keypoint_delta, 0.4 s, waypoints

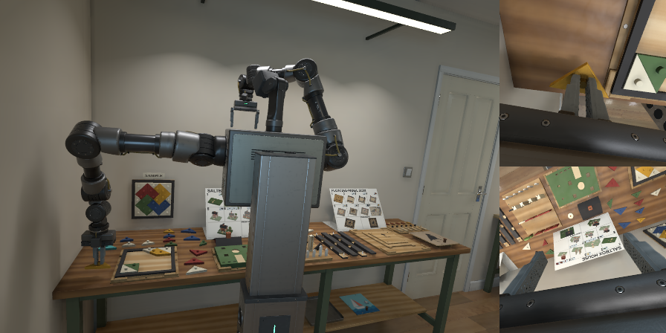R -31 -18 1298, 0 100 0, -98 0 -17, 110. L -561 561 962, 0 100 0, 97 0 23, 10. Base. Camera 1434, 1 14 99, 100 -8 0

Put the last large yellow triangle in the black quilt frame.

R500500501 L610489588486500507515500494
